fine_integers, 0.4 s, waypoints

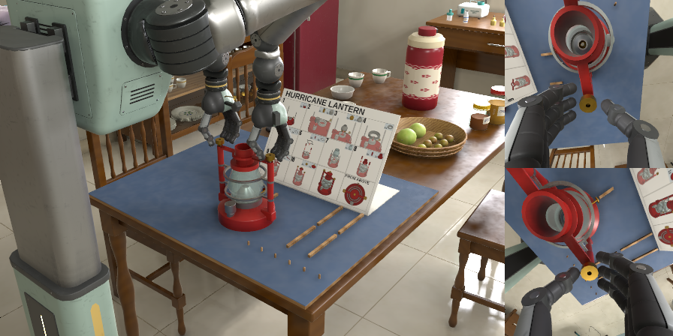R 471 -99 239, 0 0 -100, 88 -47 0, 26, tips 0 -23 145, 23 19 147, 0 20 147, -23 19 147. L 467 80 238, 0 0 -100, -98 22 0, 36, tips 0 27 145, 23 -26 147, 0 -26 147, -23 -26 146. Base. Camera -575 -951 863, 68 59 -44, 65 -76 -3
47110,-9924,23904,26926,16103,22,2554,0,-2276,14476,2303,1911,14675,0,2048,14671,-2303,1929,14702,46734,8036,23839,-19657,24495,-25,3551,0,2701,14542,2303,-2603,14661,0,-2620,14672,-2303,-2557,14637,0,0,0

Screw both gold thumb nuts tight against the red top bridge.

47097,-9915,23859,26930,16101,19,619,0,-1779,14576,2303,811,14675,0,1194,14586,-2303,829,14702,46735,8041,23849,-19659,24495,-23,3548,0,2716,14537,2303,-2620,14657,0,-2558,14647,-2303,-2557,14631,-16,-3,2
